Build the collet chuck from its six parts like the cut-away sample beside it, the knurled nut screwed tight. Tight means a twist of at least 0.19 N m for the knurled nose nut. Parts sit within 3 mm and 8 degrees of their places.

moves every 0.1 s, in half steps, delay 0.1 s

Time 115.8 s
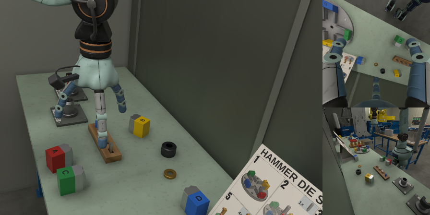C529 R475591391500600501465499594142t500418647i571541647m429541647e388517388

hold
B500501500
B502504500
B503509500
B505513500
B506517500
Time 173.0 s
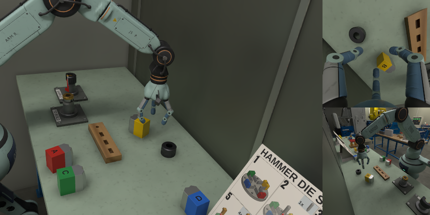C529 R513649493499600500412499547070t500457647i538521647m463521646e436548478

R566556471501510498500
R533566488
R512558495
R503542499
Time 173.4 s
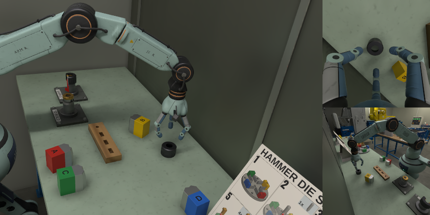C529 R527660487499600500415499553070t500457647i538521647m463521646e448564475

R500522500
hold
hold
hold
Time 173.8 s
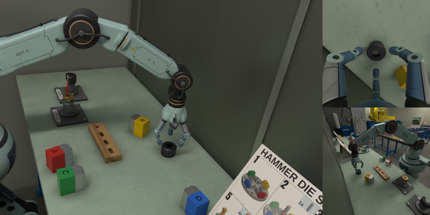C529 R528666486500600500415500553070t500457647i538521647m463521646e449567475

R501514504
R500530506
R501540504
R499542502
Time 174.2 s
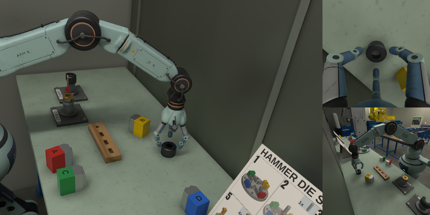C529 R528669487500600500415500553070t500457647i538521647m463521646e450569476

R500534500
R500524500
R500512500
hold
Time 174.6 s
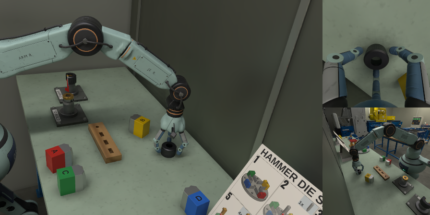C529 R528677487500600500415500553070t500457647i538521647m463521646e451573476

hold
Rt500506500i494497500m505498501
Rt500512500i489494500m510495501
Rt500512500m510494500
Rt500504499i494497499m506497499
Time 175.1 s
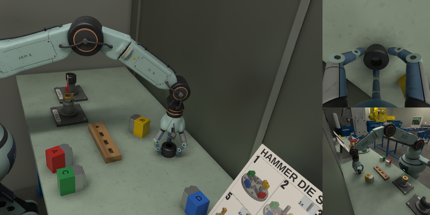C529 R528677487500600500415500553060t500462647i533519647m467519647e451573476

Rt500507497i490494496m508495496
Rt500512495i484490493m514492494
Rt500513496
Ri485490494
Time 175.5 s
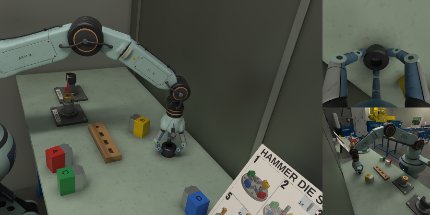C529 R528677487500600500415500553052t500465646i530518646m471516646e451573476

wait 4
R500496500
hold
hold
hold
R500476500
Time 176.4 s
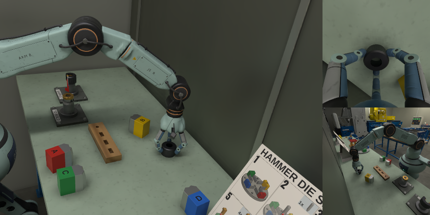C529 R528677487500600500415500553052t500465646i530517646m471516646e451573476

R500450500i486489494
R496420501
R491396503500498500500
R477386512500492500500
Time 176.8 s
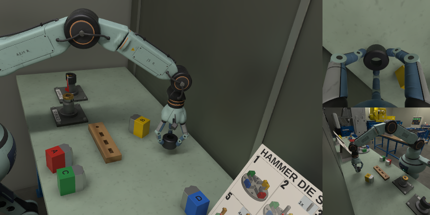C529 R528667487500600500415500553052t500465646i530517646m472516646e449567476

R458396518499484502500
R433420531499476502500
R409450542499466502500
R394476548499460502500
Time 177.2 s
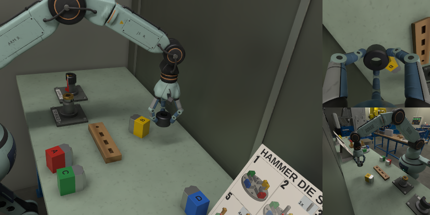C529 R519646491500600500410500543052t500465646i530517646m472516646e438551477

R389492553499458502500
R391500551499460502500
R389500551499460502500
R389498551499460502500
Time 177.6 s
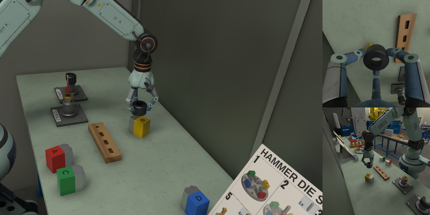C529 R492643504501600500401501511052t500465646i530517646m472516646e423536480

R389498551501458503500
R392498549501458503500
R391498551501458503500
R389498551499460502500
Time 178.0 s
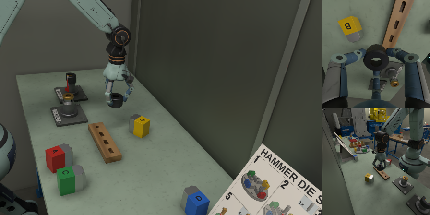C529 R471643513501600500401500483052t500465646i530517646m472516646e409527481

R392498549500460500500
R394498550501460503500
R391500551501460503500
R393502552501460503500
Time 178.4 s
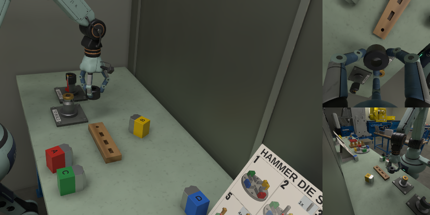C529 R444643525501600500413500451052t500465646i530517646m472516646e397522482

R399502547501462503500
R411510541499466502500
R430516534501474503500
R457524524501484503500
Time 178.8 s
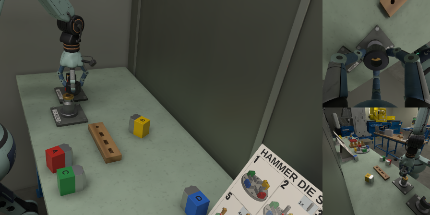C529 R423645535501600499429500429052t500465646i530517646m472516646e390520482

R480526510501492503500i485489494m512493496
R494516504
R499504502
hold
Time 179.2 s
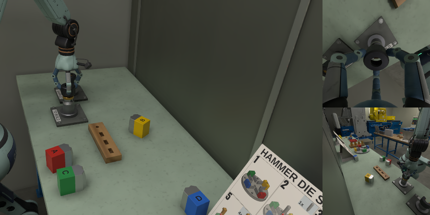C529 R419649537500600500434500425052t500465646i530517646m472516646e391521486

hold
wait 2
R502500501
hold
hold
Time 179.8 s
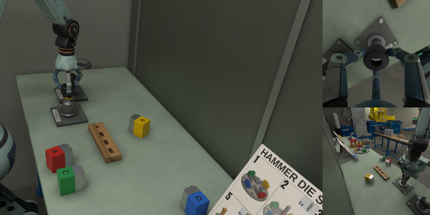C529 R419649537500600500434500425052t500465646i530517646m472516646e391521486

hold
R498500499
R496502499
R498506499
R498508499i485488494m511492496
R500510500
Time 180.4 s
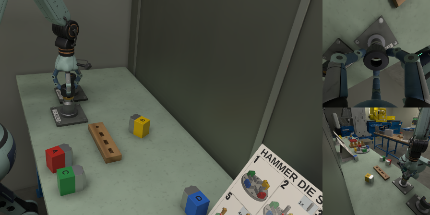C529 R419650537500600500434500425052t500465646i530517646m472516646e391522487

R500510500501500498500
R500510500
R498508499
R500508500
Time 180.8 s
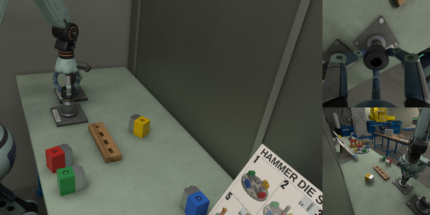C529 R419653537500600500433500425052t500465646i530516646m472516646e392522488

R500510500
R500510500
R500510500
R500510500
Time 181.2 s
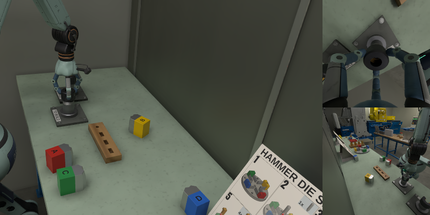C529 R419655537500600500433500425052t500465646i530516646m472516646e393523490

R500510500
R500508500
R500508500
hold
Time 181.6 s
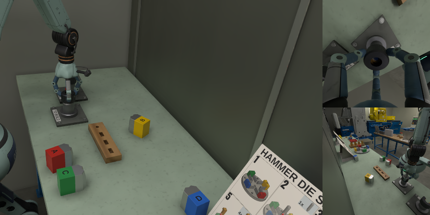C529 R419657537500600500433500425052t500466646i531516646m472516646e394524491

R499498502
hold
hold
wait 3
R499498502500524500500i485489494m510493497
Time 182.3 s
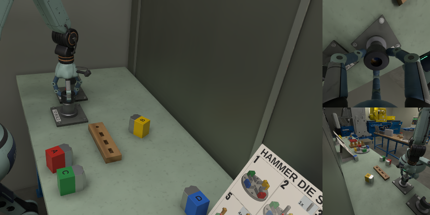C529 R419657537500600500433501425052t500466646i531516646m472516646e394524491

R499498502500550500500
R499500502500578500500t500511497i485491495m508493498
R499500502500600500500
R499498502500610500500i486491495m507493498
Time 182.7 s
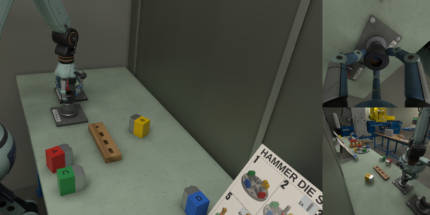C529 R419657537500600500408501460052t500465646i531516646m472517646e394524491

R499500502500614500500
R500500500500614500500t501511497
R500500500500612500500
R498500499500610500500
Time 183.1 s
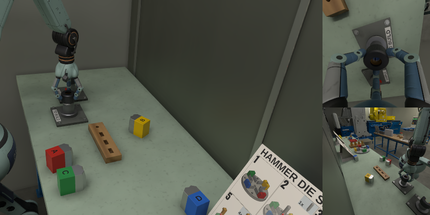C529 R419657537500600500409500542052t500465646i531516646m471516646e394524491

R497500501500612500500
R497500501500612500500
R498500499500612500500
R498500499500610500500i488492495m509496497
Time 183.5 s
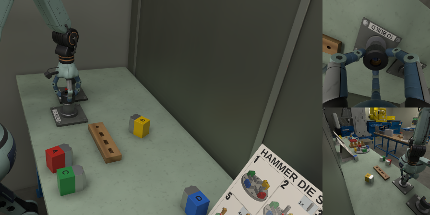C529 R419657537501600500471500596052t500464646i529516646m470515646e394524491

R498500499502610501500
R497500501502612501500
R497500501500612500500
R497500501500612500500
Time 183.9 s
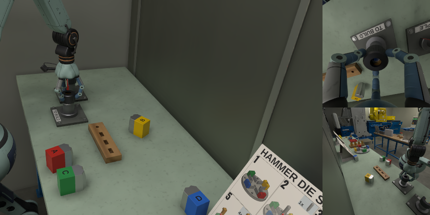C529 R419658537500600500552500586052t500465646i529516646m470516646e394524491

R497500501502610501500
R497498501503612499500
R497498501501610498500
R497500501500614500500
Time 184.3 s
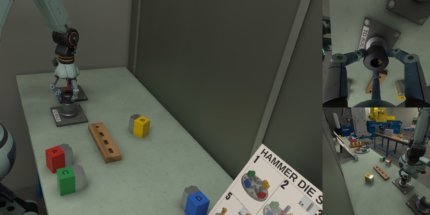C529 R419658537500600500595500530052t500466646i529517646m469517647e394524492

R497500501502612501500
R497498501503612499500m511492497
R497498501501612498500
R499500502501610498500
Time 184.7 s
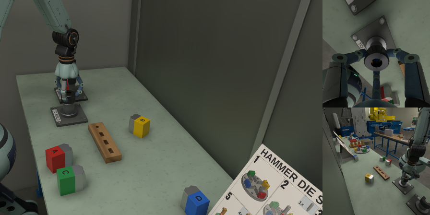C529 R419658537500600500580500440052t500467646i530518646m470518646e394524492

R499500502501612498500
R497498501503612499500
R497500501503608499500
R499500502500580500500
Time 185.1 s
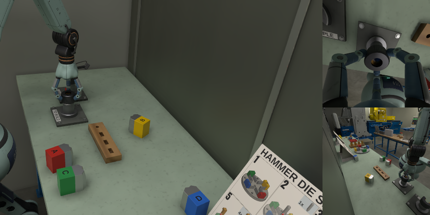C529 R419658537500600500510500400052t500467646i531517646m471518646e394524492

R499498502500548500500
R499498502500522500500
hold
Rt500509497i486491495m508490497
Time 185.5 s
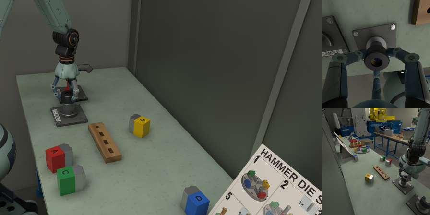C529 R419658537500600500478500403052t500467646i531517646m472518646e395524492

hold
R499500502t500507498i489494497m506493498
R499500502501502498500t500502499i496498499m502498499
R499500502501500498500t500499500i501500500m499501500
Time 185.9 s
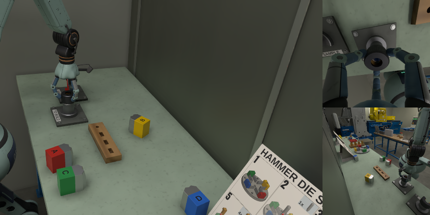C529 R419658537500600500477500403052t500466646i531517646m471518646e395524492

R499500502500484500500t500497500i503501500m498502500
R499500502500462500500t500495500i504502500m496503500
R500500500500428500500t500495500i504502500m494503500
R500500500500398500500i503502500m495501500
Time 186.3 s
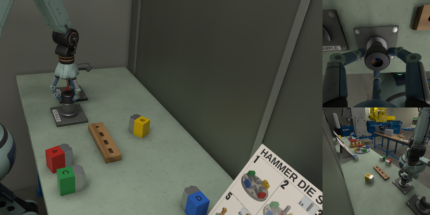C529 R419658537500600500490500401059t500463646i534519646m469520646e395524492

R500500500500386500500i501501500m497500500
R503500499499386502500
R503500499497386501500i499500500
R500500500500384500500t500499501
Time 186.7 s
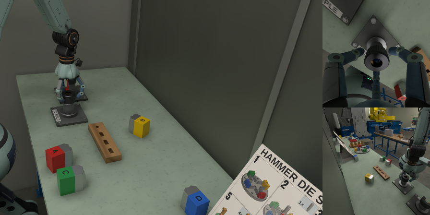C529 R419658537500600500572500431066t500460646i536520646m465521646e395524492

R500500500500384500500
R500500500500384500500
R500500500499384502500
R500500500499384502500
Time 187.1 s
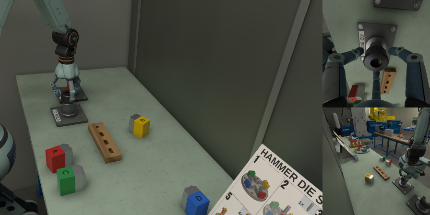C529 R419658537500600500599500512066t500459647i535520646m465521646e395524492

R500500500500386500500
R500500500500386500500
R500500500500384500500
R500500500497384501500
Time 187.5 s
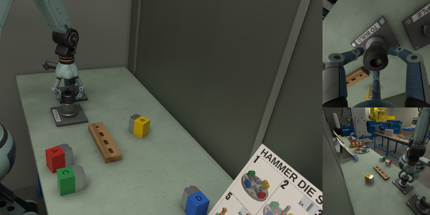C529 R419658537500600500564500577066t500459647i535520646m465521646e395524491

R500500500497382501500
R500500500500382500500
R500500500500384500500
R500500500500384500500
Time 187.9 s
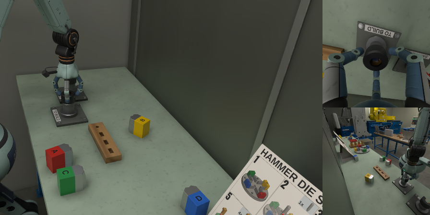C529 R419658537500600500471500596066t500459647i535520646m465521646e395524492

R500500500499384502500
R500500500499384502500
R500500500500384500500
R500500500500386500500
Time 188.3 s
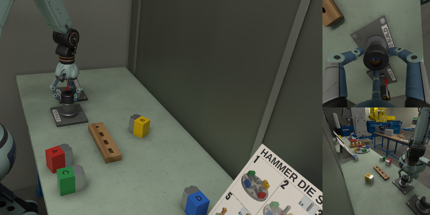C529 R419658537500600500408500540066t500459647i535520646m465521646e395524492

R500500500500382500500
R500500500500384500500
R500500500500386500500
R500500500500392500500
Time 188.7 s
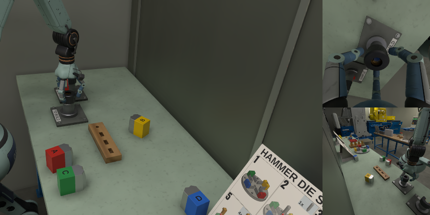C529 R419658537500600500410500456066t500459647i535520646m465521646e395524492

R500500500500432500500
R500500500500476500500
hold
hold
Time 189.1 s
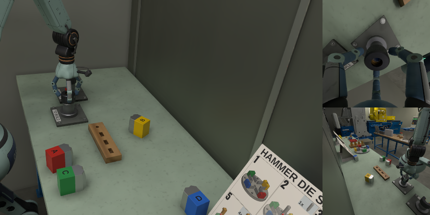C529 R419658537500600500436500423066t500459647i535520646m465521646e395524492

R500500500500502500500t500505500i496498500m504497500
R500500500500506500500
R500500500500512500500t500506500i496498500m504497500
R500500500500526500500t500504500i496498500m504498500
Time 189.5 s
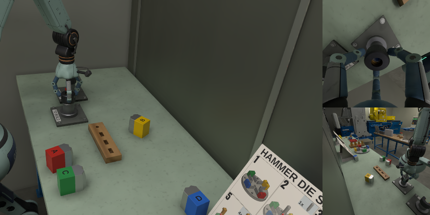C529 R419658537500600500434500425059t500463647i533519646m468519647e395524492

R500500500500560500500t500502499i498499499m502499499
R500500500500592500500t500506498i492496498m507496498
R500500500500608500500t500510497i487493496m511493496
R500500500500612500500t500511497i486493496m512492496
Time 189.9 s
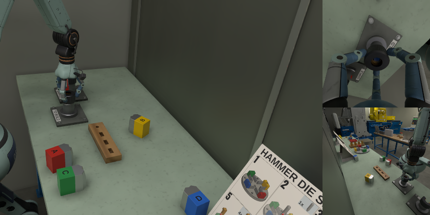C529 R419658537500600500406500467054t500466646i532517646m471517646e395524492

R500500500501614498500
R500500500501612498500
R500500500500612500500
R499500502500612500500m511494497
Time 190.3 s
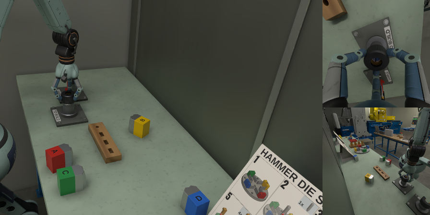C529 R419658537501600500413500549052t500466646i531517646m471516646e395524492

R499500502500610500500
R497500501500614500500
R497500501500614500500
R499500502501612498500
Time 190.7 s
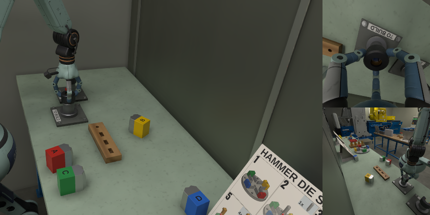C529 R419658537500600500478500597052t500466646i530517646m470516646e395524492

R499500502501612498500
R499500502501614498500
R499500502502612501500
R499500502502612501500
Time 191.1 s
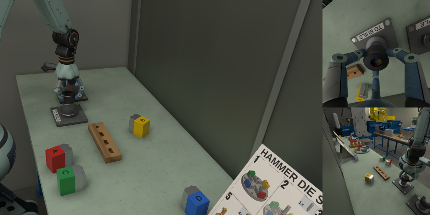C529 R419658537501600499548500588052t500466646i530517646m470516646e395524492

R499500502501610498500
R499500502501610498500
R499500502500614500500i490493497m513495496
R499500502500614500500
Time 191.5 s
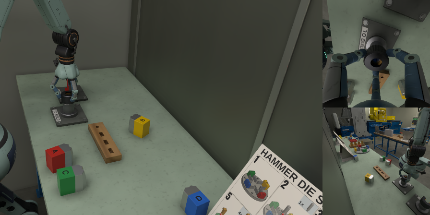C529 R419658537500600500599500513052t500466646i529518646m470516646e395524492

R501500503501612498500
R501500503501614498500
R501500503503610499500
R501500503501610498500
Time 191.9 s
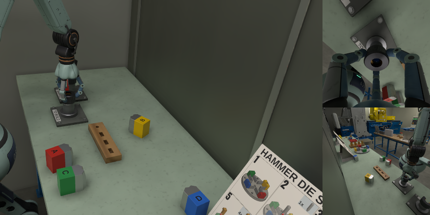C529 R419658537500600500575500434052t500466646i530517646m470517646e395524492

R501500503501612498500
R501500503501608498500
R502500501500594500500t500509497i488492496m512492496
R502500501500574500500
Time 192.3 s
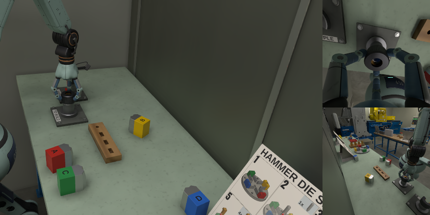C529 R419658537500600500512500401052t500467646i530518646m471517646e395524492

R502500501500544500500
R500500500501516498500
hold
hold
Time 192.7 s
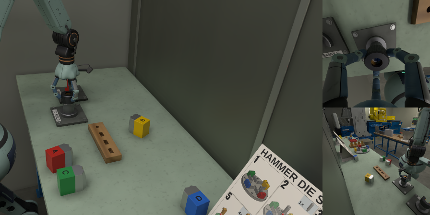C529 R419658537500600500476500403052t500466646i530517646m470517646e395524492

R501500503500500500500t500507498i491494497m509495497
Rt500502499i497498499m503498499
R500500500500486500500t500499500i501500500m499500500
R500500500500462500500t500497500i503501500m497501500
R500500500500428500500t500495500i504502500m496503500
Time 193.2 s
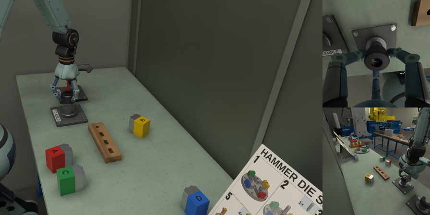C529 R419658537500600500484500401055t500465646i531519646m469517646e395524492

R500500500499398502500t500494500i505502500m496503500
R500500500499386502500i502501500
R500500500500384500500
R500500500500384500500
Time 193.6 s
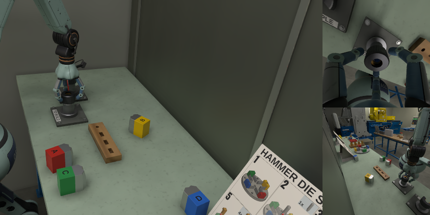C529 R419658537500600500546500411065t500460646i535520646m465520646e395524492

R500500500499382502500
R500500500499384502500
R500500500499384502500
R500500500500382500500
